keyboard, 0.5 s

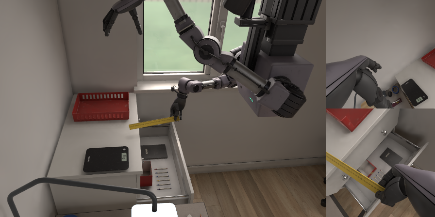R 107 885 1280, -4 58 -82, -36 75 55, 0, tips 15 41 123, 21 53 125, 5 51 124, -11 48 121, -29 50 109. L -131 267 934, 0 100 0, 99 0 12, 96, tips 15 12 123, 26 -105 124, 5 -106 125, -16 -106 122, -40 -102 103. Base. Camera 1325, 2 54 84, 100 -4 0

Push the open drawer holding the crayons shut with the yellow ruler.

R> thumb -2 0 1 index 0 -1 -1 B -25 -2 -0.1
